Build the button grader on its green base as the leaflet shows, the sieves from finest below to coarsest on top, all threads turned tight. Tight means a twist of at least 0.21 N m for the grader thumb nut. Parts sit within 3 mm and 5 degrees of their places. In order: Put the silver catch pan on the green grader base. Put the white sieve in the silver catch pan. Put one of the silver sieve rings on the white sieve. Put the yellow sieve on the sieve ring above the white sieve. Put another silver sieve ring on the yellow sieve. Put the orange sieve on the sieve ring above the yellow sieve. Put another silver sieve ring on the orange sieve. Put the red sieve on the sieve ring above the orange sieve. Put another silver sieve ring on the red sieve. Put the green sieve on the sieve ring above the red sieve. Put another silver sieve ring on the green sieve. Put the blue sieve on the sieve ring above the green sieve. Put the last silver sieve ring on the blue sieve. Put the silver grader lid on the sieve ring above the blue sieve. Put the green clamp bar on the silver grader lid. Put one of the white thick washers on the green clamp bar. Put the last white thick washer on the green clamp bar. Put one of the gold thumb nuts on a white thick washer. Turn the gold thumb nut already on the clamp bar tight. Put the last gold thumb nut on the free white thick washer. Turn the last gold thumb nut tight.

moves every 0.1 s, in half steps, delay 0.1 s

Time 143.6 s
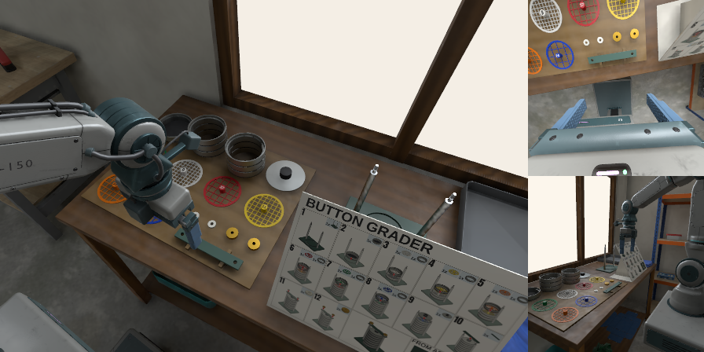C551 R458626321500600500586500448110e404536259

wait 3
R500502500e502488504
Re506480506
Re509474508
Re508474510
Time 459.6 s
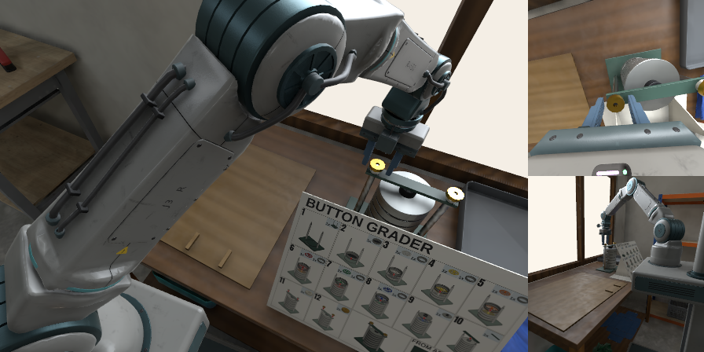C551 R562629362500600500589500454043e501533312

R500500500500450500485
R500500500500476500500
hold
hold
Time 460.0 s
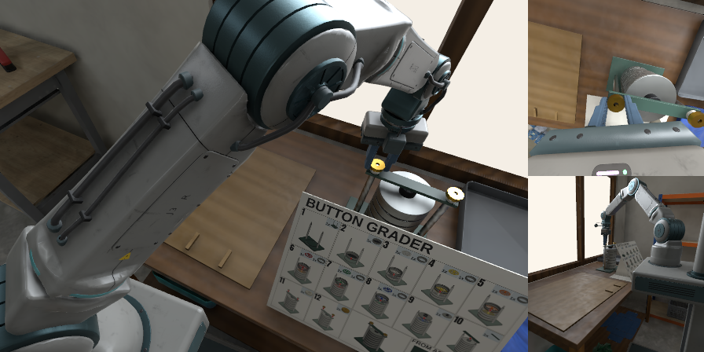C551 R562629362500600500599500484030e503533309

R501500498500514500494
R501500498500534500500
R501500498500562500490
R502500501500590500500
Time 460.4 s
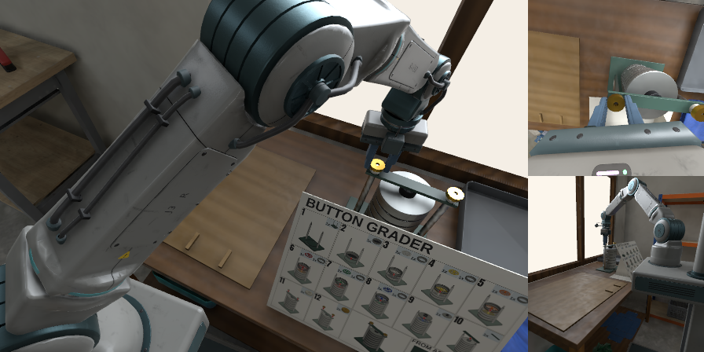C551 R562629362500600500595500470031e502533310

R502500501500608500490e486498519
R502500501500614500500
R500500500500612500500
R500500500500612500490
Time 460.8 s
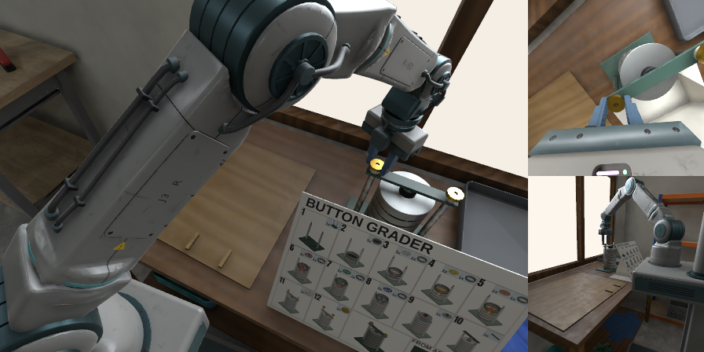C551 R562629362500600500551500414030e500533314

R500498500500614500490
R500498500500614500490
R499500502500612500490
R499500502500612500490
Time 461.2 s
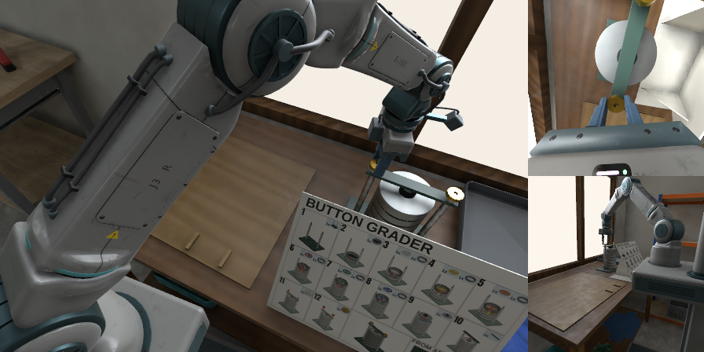C551 R563629362500600500475500403030e496533319

R498500503500614500490
R500500504500614500490
R500500504500602500490
R502500504501580498470
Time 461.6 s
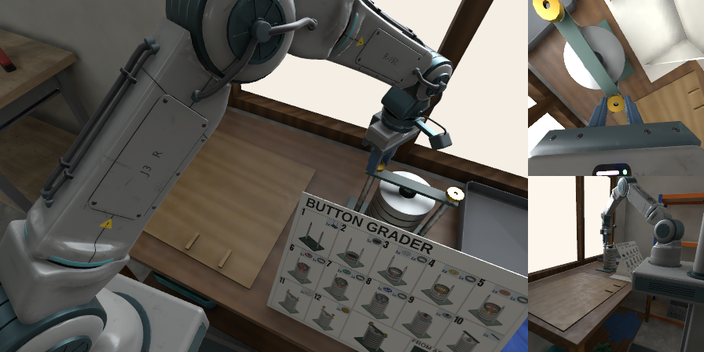C551 R562629362499600499414499449030e492533325

R502500501501552498500
R503500502501526498500
R502500501
hold
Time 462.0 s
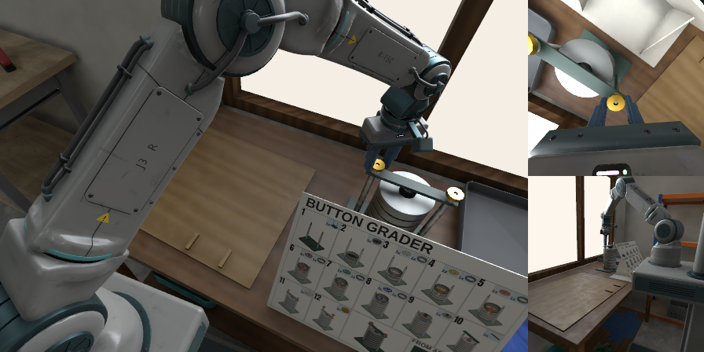C551 R562629362500600500402500478031e490534328

hold
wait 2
R502500501500522500500
R502500501500542500500
R502500501500554500500
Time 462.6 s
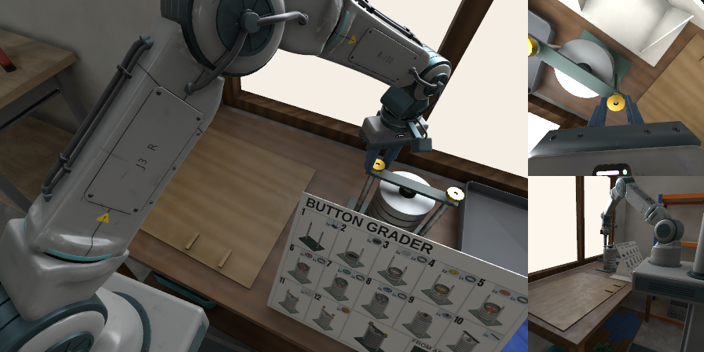C551 R562629362500600500401500483031e490534328

R503500499500552500500
R503500499500534500500
R501500498501514498500
hold
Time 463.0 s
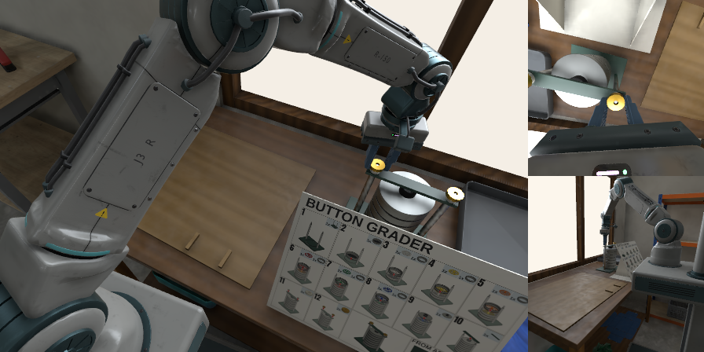C551 R562629362499600500401499516029e489535330

R501500498
R501500498498500499500
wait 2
R501500498500500500517
hold
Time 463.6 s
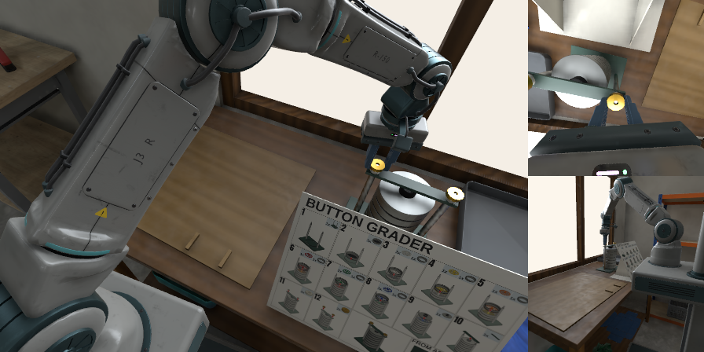C551 R562629362500600500401500517029e489535330

R500500500
hold
R499494502
R500482500
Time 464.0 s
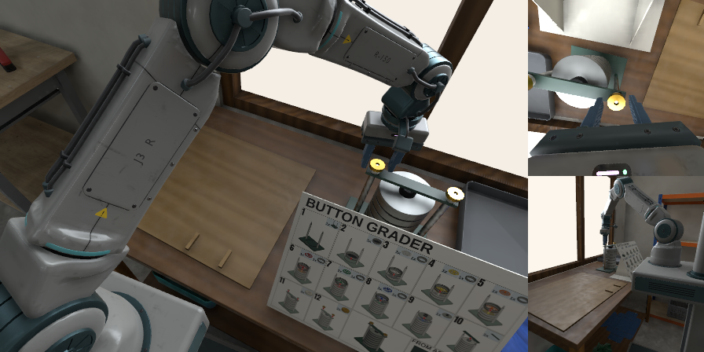C551 R562629362500600500401500517046e489535330

R498458499
R495432497
R479420485e470454472
R453426469e453436462
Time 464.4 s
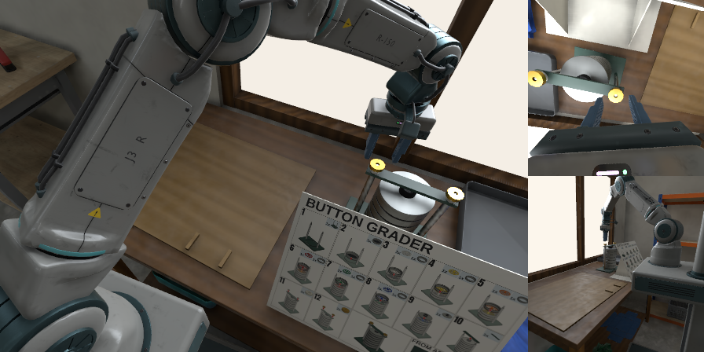C551 R562619362500600500401500517046e487532329

R428438453
R417448444
R417458441
R423464445
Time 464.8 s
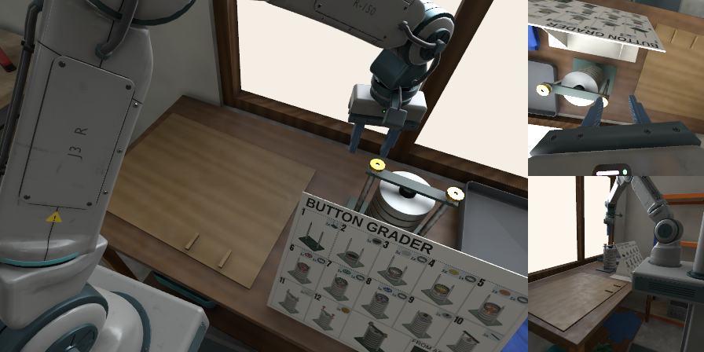C551 R548607352500600501401500517046e475518320

R438470457
R457480471
R476490485
R492496495
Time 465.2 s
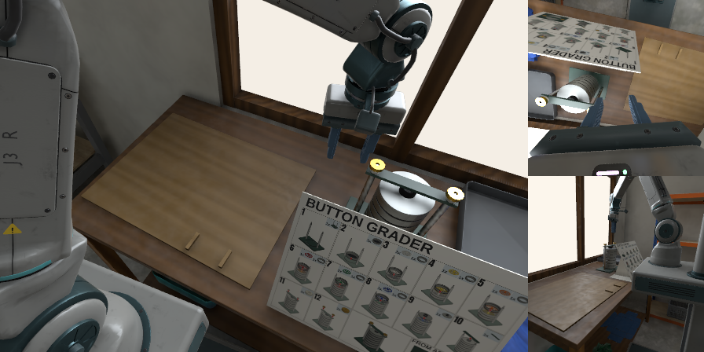C551 R536602344500600501401500517046e464509310

hold
hold
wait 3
R500502500
hold
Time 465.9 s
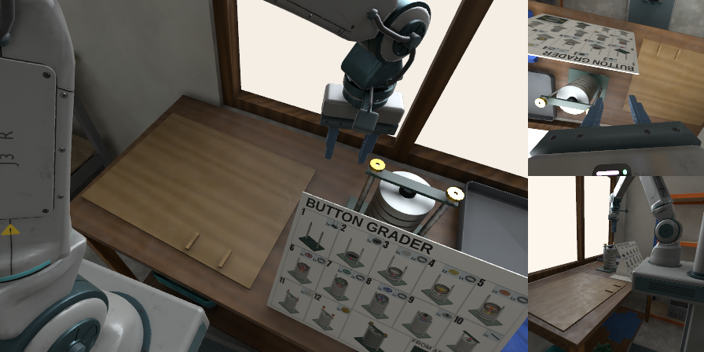C551 R536601344500600500401500517046e463508309

hold
hold
hold
hold
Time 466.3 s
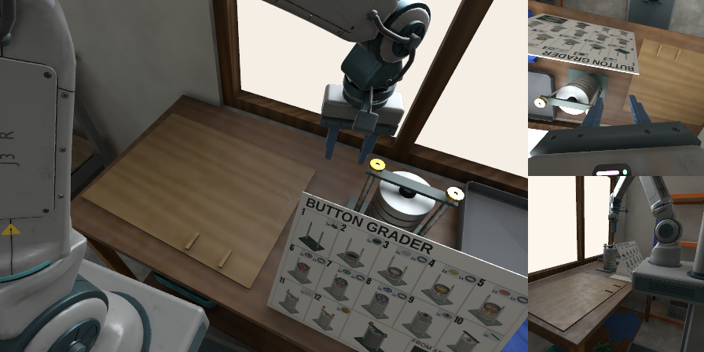C551 R536602344500600500401500517046e463508309

hold
hold
hold
hold
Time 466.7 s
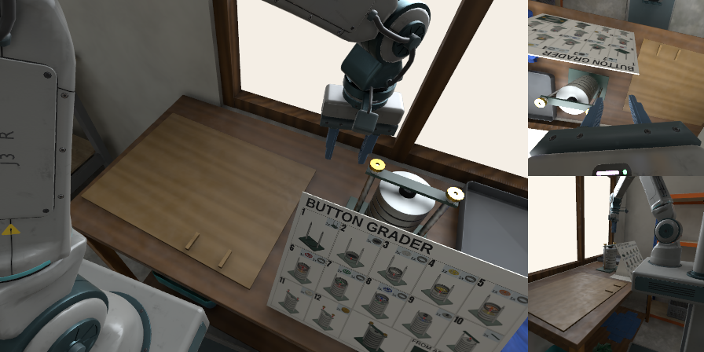C551 R536602344500600500401500517046e463508309

done
